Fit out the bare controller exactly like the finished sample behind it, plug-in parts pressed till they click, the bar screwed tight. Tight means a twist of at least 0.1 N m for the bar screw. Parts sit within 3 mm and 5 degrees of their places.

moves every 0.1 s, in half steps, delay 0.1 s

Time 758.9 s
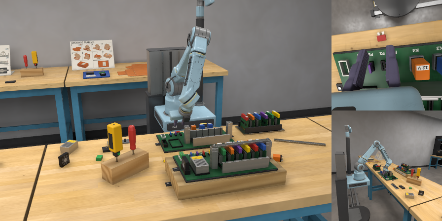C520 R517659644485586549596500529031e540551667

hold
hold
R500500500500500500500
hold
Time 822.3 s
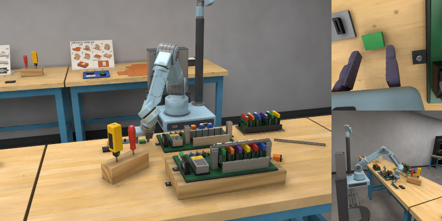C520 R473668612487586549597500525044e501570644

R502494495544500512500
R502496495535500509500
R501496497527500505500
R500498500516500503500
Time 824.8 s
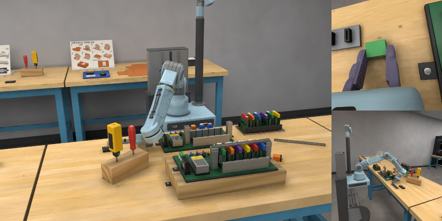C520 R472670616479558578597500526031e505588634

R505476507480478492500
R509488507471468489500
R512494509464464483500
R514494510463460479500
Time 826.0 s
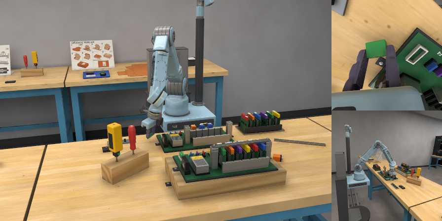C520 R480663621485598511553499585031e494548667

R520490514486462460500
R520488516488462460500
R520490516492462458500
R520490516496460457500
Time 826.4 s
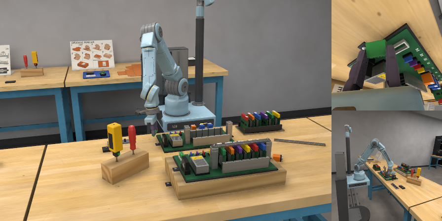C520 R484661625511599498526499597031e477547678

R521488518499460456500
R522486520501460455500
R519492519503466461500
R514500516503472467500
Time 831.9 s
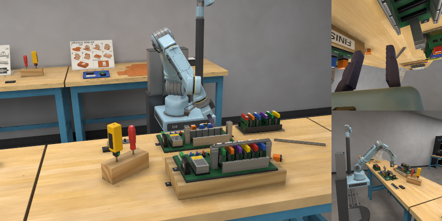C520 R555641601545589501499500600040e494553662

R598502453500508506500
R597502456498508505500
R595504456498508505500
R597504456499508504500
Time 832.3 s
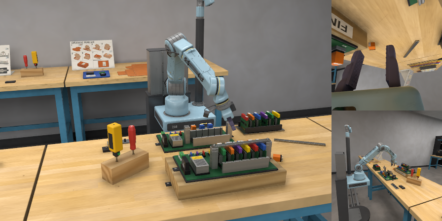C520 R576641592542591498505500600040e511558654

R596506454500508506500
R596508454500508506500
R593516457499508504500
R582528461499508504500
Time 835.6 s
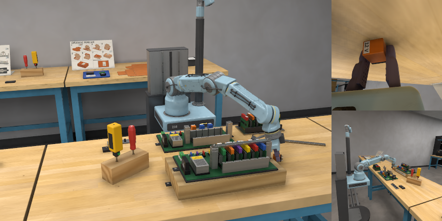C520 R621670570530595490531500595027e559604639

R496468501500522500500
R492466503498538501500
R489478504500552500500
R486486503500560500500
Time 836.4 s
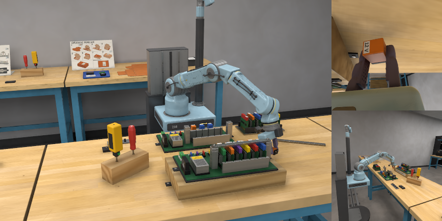C520 R617663572518595474582500558027e563589647

R485500505500564500500
R484500508501564502500
R484502508501564502500
R486504507500564500500
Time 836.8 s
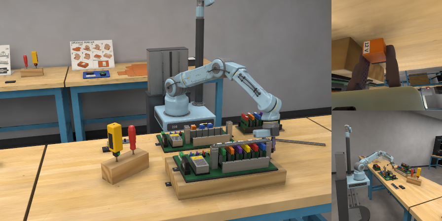C520 R614663573506595469598500519027e570588653

R486510507500562500500
R488514508500556500500
R490520508500546500500
R493524505500530500500
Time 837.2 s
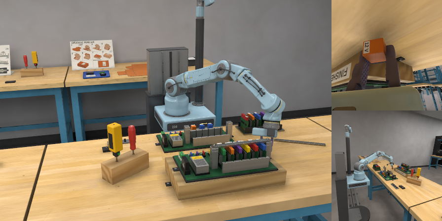C520 R611665575491595470596500472027e576592656

R497526503500514500500
R498516501500506500500
R498506501500502500513
hold
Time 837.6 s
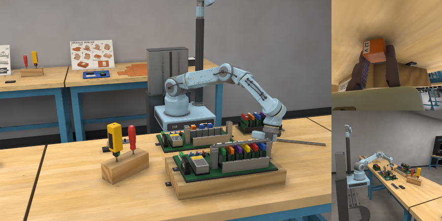C520 R610670575486595473589500454027e578596656

hold
hold
hold
hold
R504496499
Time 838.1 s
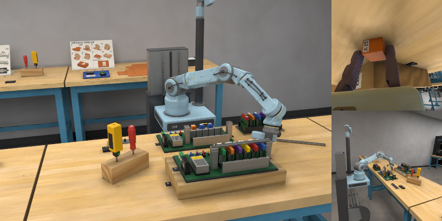C520 R610670576486595473589500454040e578596656

R508490497
R506486498
R503480501
R501474504
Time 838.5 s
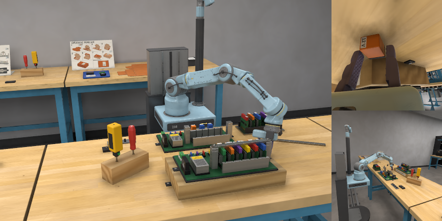C520 R611668575486595473589500454040e578596656

R502474506502498499500
R502480506508484497500
R502486506513468495500
R501490510520456495500
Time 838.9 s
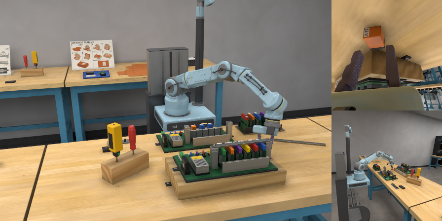C520 R611663576489596475592500461040e577592657

R503490514523448494500
R503492514524444496500
R500494513525444500500
R499498515524444502500
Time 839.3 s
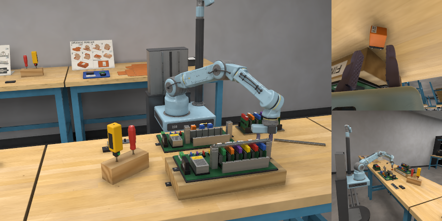C520 R612661579499599487600501495040e570590652

R497498516525444504500
R494498519523444507500
R491500522524444509500
R486498528523446511500
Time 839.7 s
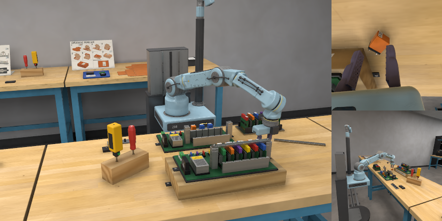C520 R611660582497600505593501537040e568597647

R483498529520446514500
R481500530519444517500
R482500527517444519500
R483500523515444520500
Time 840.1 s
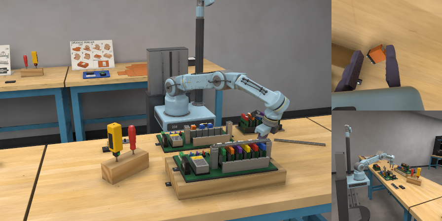C520 R607660589480597516566501575040e570602647

R485498518514444521500
R489496510510444524500
R493498505509444525500
R499498498506444523500
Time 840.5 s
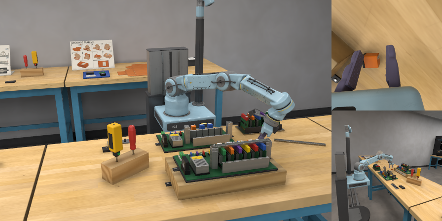C520 R604660592458590511528501596040e575604650

R502496493504444524500
R506498487500444525500
R510498486498446524500
R512498485493446523500
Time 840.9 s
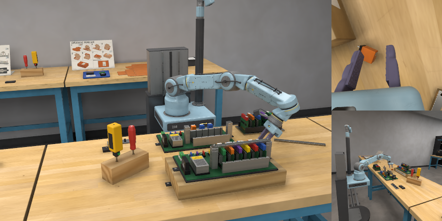C520 R605659590441581491486501599040e581605655

R510500486491444524500
R509500490491444522500
R507502495488444521500
R504506499485444518500
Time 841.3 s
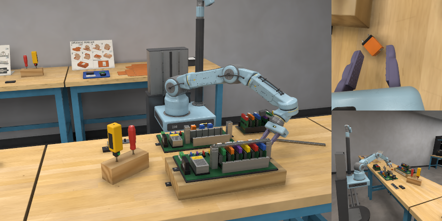C520 R606659588438568461447500585040e585598663

R504510501484446516500
R503514501484450514500
R503516501485458512500
R503512503490470508500
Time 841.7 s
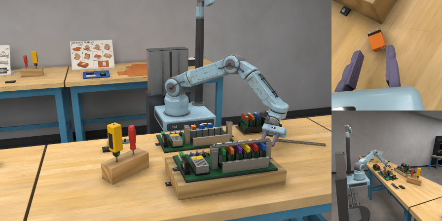C520 R607662588452555431418501558040e587587671

R503508501493478505500
hold
R500502500498496501500
hold
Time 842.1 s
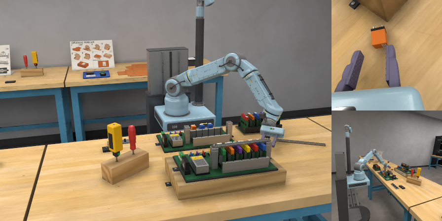C520 R608663588460550423411501546040e588585675

R500500500
hold
hold
R494510489
R488518479
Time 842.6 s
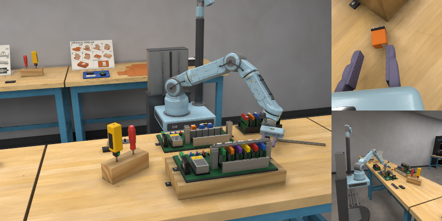C520 R608663588460550423411500546040e589585675

R484524474
R485524476
R486524477
R489518481
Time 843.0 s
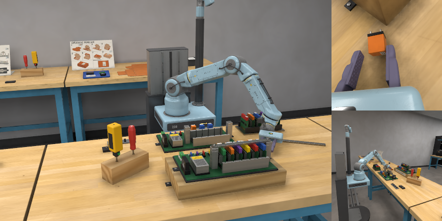C520 R605667584460550423411500546040e588589672

R497510491
R502506495
hold
R504502499
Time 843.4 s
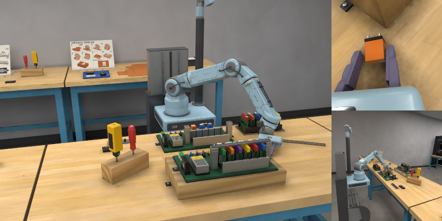C520 R604670580460550423411501546040e588591669

hold
hold
R502502499502500499490
R502502499502500499460
hold
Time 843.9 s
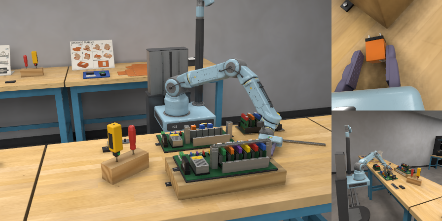C520 R604670580460550423411500546039e588592669

hold
hold
hold
hold
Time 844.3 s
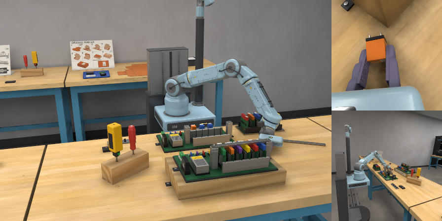C520 R604670580460550423411500546027e588592669

hold
R496478501502502499500
R494450506505504496500
R489420512512508492500
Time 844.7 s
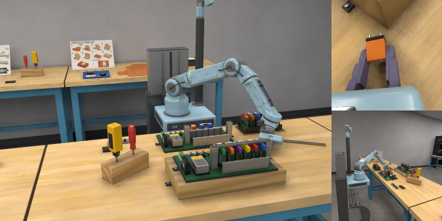C520 R604669580460551424411500546027e587590669

R488408519519512489500
R486398522523516486500
R485402524524516485500
R480420533524516483500
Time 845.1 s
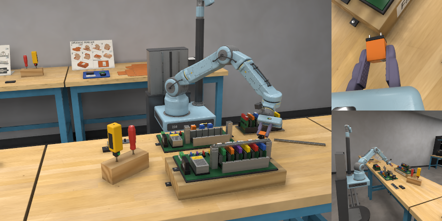C520 R601647585459565436416501555027e578575671

R472442546525518481500
R459458565530522477500
R449472584536524470500
R442486594537528466500
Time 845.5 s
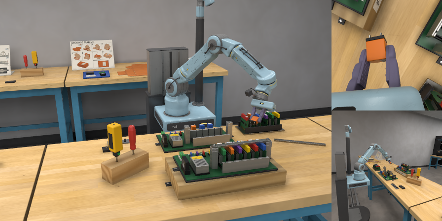C520 R595636594462580453424501564027e565561673

R439496598537530462500
R441502599536528458500
R443502598534528457500
R443504598531530455500
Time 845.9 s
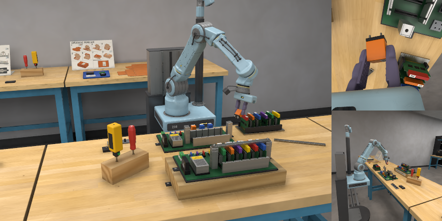C520 R581634618484598487440501580027e546546678

R444510596529530456500
R448518588525528457500
R456528579521526457500
R467548562517524458500
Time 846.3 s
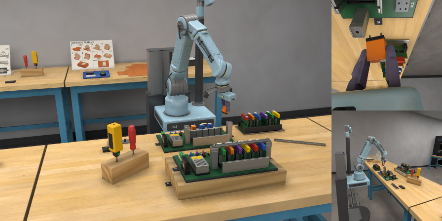C520 R570637637516599506459501591027e527537686

R476566547516522461500
R483576531513520464500
R488574521509518471500
R492560513507512483500
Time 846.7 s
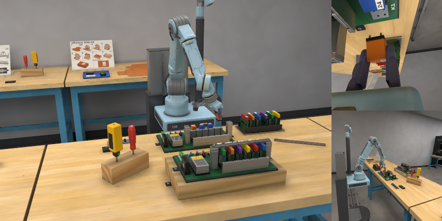C520 R565651647544589512473500596027e516538681

R496542506
R499522503
hold
R500500500499500498500
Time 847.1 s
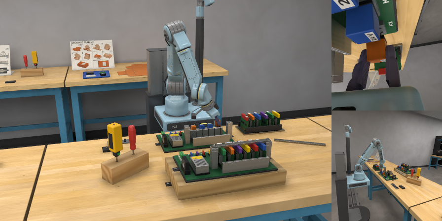C520 R564658648548587512477500597027e509544671

hold
hold
R503504501
R504508501
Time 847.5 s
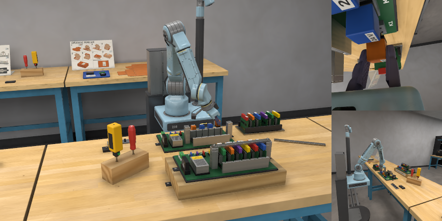C520 R564658648549586512477500597027e509544671

R504508501
R502506499
R500506500
R500508500
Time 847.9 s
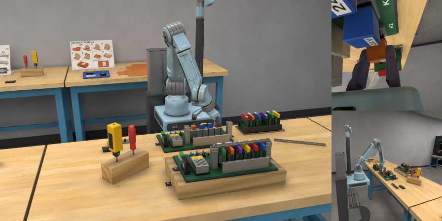C520 R565660648549586512477500597027e509545669

R500508500
R498508501
R498508501
R498510501
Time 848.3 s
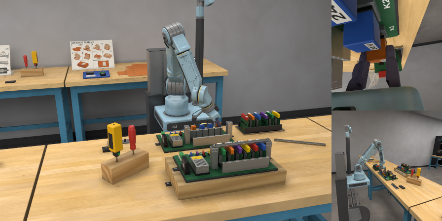C520 R565661648550586511477500597027e508546667

R498512501
R498514501
R498516501
R498518501
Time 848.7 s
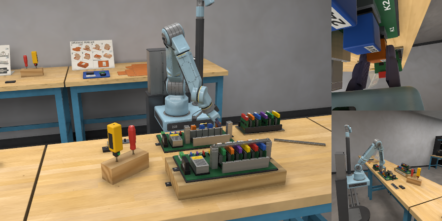C520 R565661648550586511477501597027e507547667

R498518501
R498516501
hold
hold
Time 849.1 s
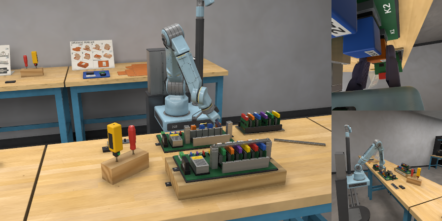C520 R565662648550586511477501597027e507548665

R498510501
R498504501
R498502501
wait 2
R498502501501500502513
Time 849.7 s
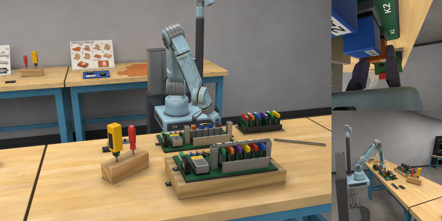C520 R565662648550586511477500597027e507548666

hold
hold
hold
R499500503
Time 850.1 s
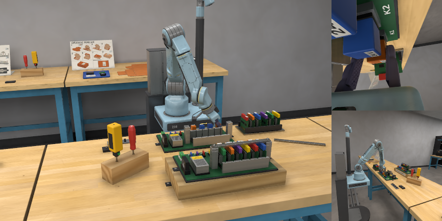C520 R565663648549586511477500597040e508548666

R498496505
R496488506
R494480502
R493472498
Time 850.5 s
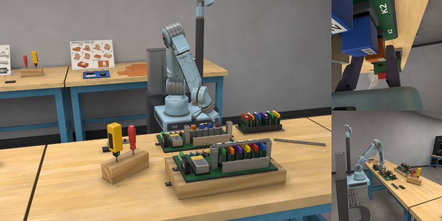C520 R564661649549586511477500597040e508546667

R491466499
R501470508499508503500
R521482524498522507500
R537490538500534511480
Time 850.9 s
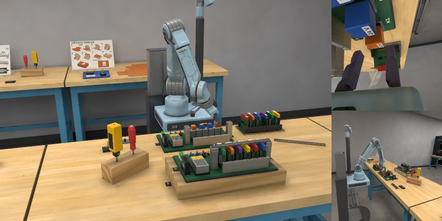C520 R563656649549587511478500598040e509541675

R543490544501540515500
R542488542501540515500
R537490534500534513500
R527494522501528508500e540488535
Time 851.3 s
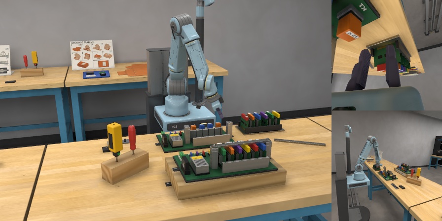C520 R572653658541591497508499600021e520536687

R523496517501522508500e533492527
R523496517501522508500
R526494519500522506500
R524494515502522506500
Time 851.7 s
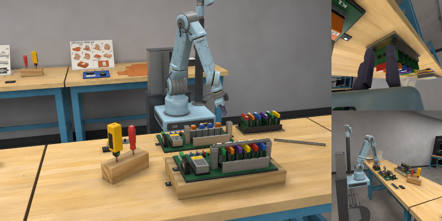C520 R577651663534594491526500596020e528534694

R525494510505522507500e537498534
R525494510503522508500e533500529
R524494509503522508500e531502529
R526494508503522508500e531502527
